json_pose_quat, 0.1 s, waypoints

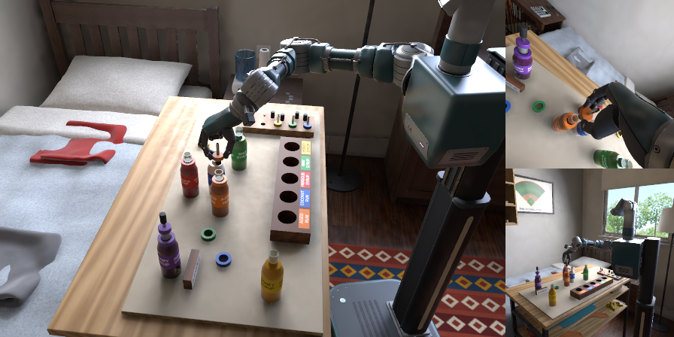R 594 -92 227, 0 0 -100, 98 -19 0, 23, tips 15 28 124, 24 66 125, 6 65 125, -10 42 59, -22 41 53. Base. Camera 630 845 934, -11 -77 -63, -99 13 2
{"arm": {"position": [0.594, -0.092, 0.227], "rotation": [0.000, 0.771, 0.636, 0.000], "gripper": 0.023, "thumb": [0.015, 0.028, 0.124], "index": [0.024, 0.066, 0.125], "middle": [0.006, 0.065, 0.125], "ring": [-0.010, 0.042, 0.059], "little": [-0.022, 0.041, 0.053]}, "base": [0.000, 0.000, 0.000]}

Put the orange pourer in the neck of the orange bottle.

{"arm": {"position": [0.595, -0.088, 0.222], "rotation": [0.001, 0.773, 0.635, 0.004], "gripper": 0.008, "thumb": [0.016, 0.040, 0.120], "index": [0.023, 0.059, 0.123], "middle": [0.006, 0.060, 0.123], "ring": [-0.010, 0.043, 0.056], "little": [-0.021, 0.041, 0.052]}}
